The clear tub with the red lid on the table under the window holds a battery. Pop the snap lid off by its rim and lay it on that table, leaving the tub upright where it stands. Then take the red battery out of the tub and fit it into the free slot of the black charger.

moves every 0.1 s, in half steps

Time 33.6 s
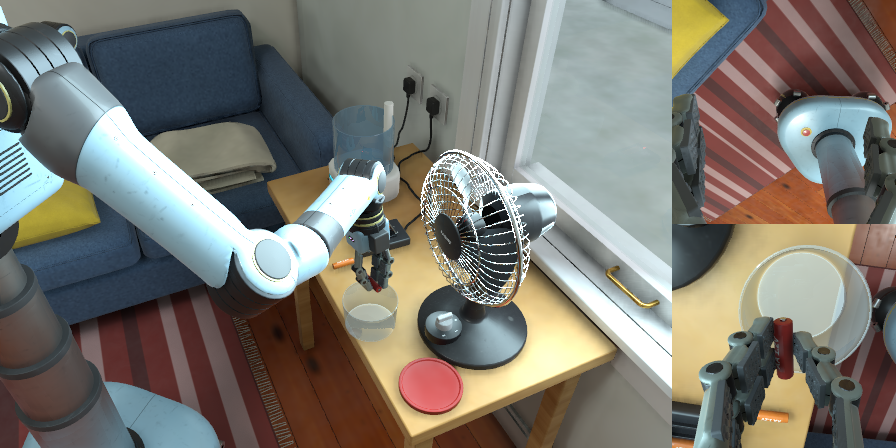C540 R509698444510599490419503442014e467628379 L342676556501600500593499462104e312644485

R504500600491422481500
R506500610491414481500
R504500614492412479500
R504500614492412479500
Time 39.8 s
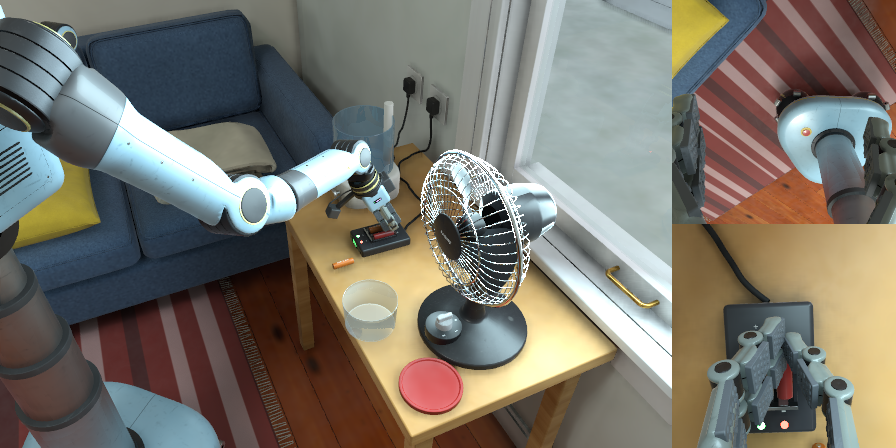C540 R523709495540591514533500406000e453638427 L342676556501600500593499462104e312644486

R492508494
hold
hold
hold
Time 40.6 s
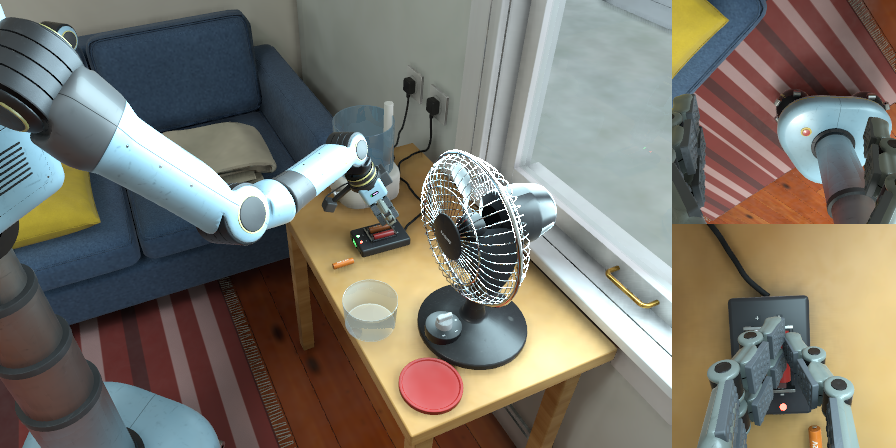C540 R521702494540591514533499406000e453640422 L342676556501600500592499462104e312644486

R479414493500500500540
R475412491500500500540
R479424493500502500540
R485446494500502500540
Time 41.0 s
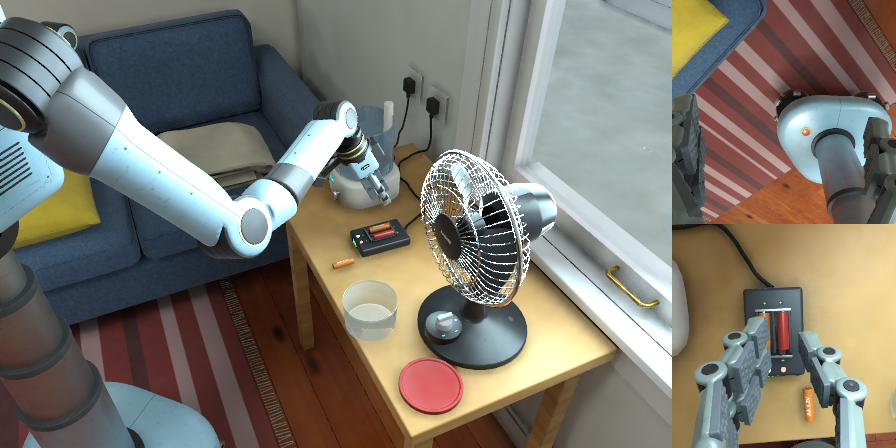C540 R516684493541590514533500406030e454640416 L342676556501600500593499462104e312644486

R493474497499500502540
R496492498499500502540
R500500500500500500540
R500502500500500500532
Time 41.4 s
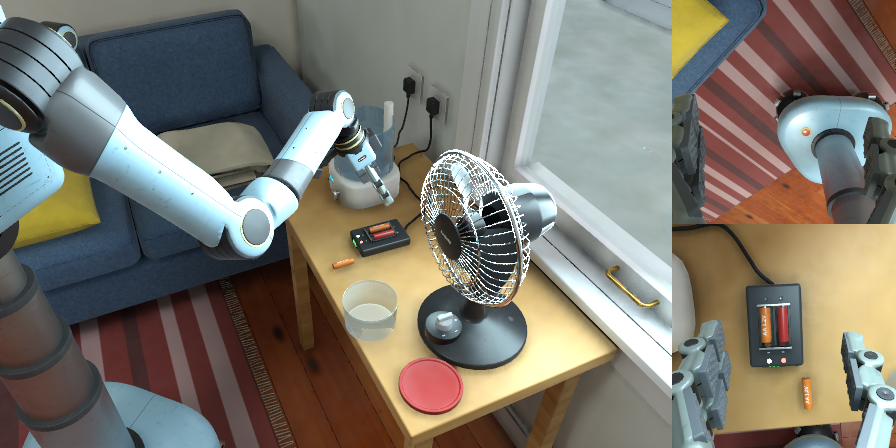C540 R515680492540591514533500406079e455640415 L342676556501600500593499462104e312644486

hold
hold
hold
hold
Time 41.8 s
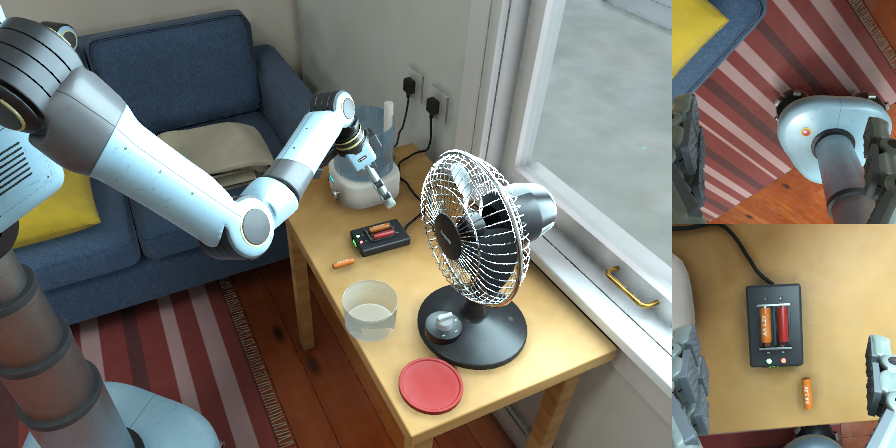C540 R515680492540591514533500406104e455640415 L342676556501600500593499462104e312644486

hold
hold
hold
hold
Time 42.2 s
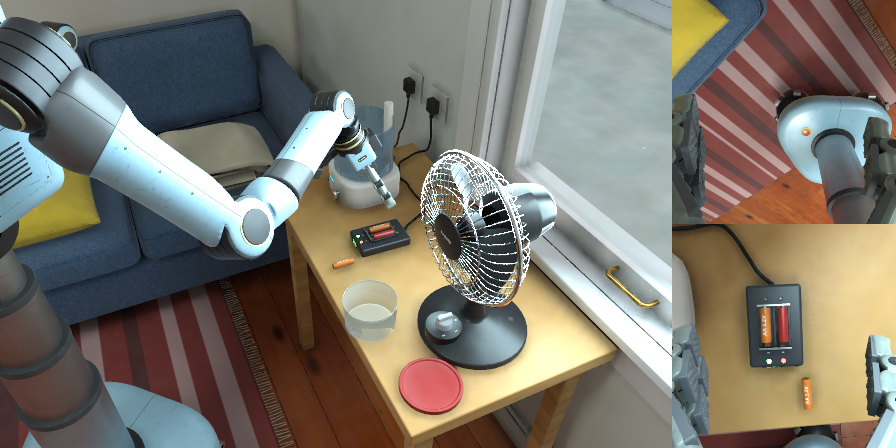C540 R515680492540591514533500406104e455640415 L342676556501600500593499462104e312644486

hold
hold
hold
hold
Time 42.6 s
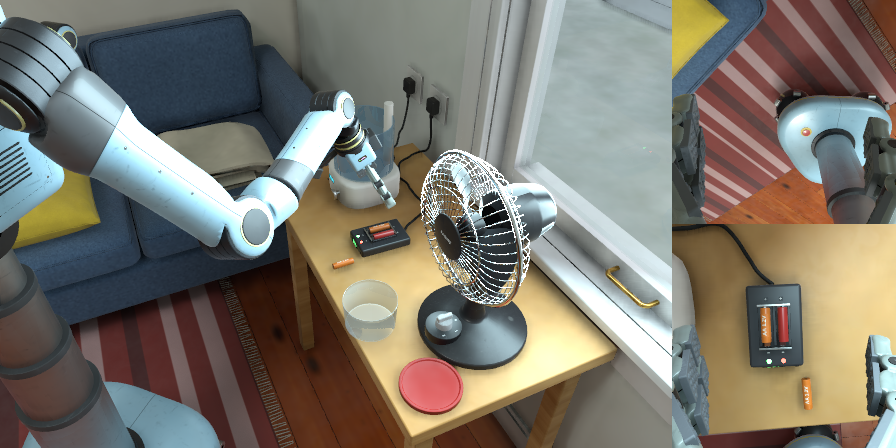C540 R515680492540591514533500406104e455640415 L342676556501600500593499462104e312644486

hold
hold
hold
hold
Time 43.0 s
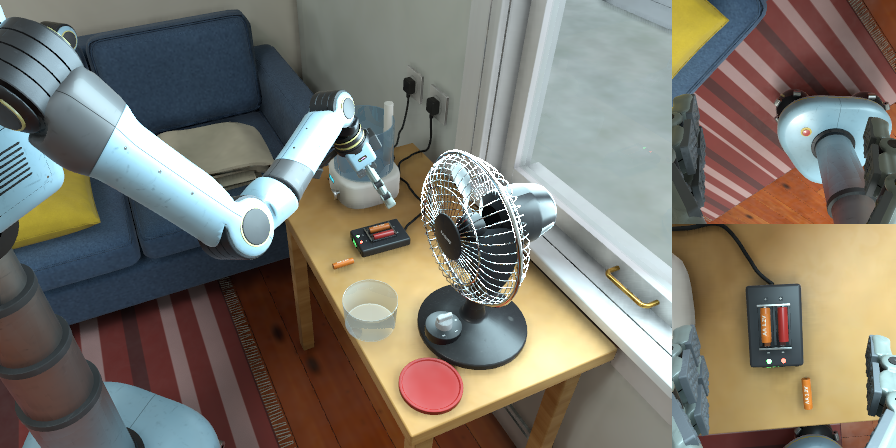C540 R515680492540591514533500406104e455640415 L342676556501600500593499462104e312644486

done
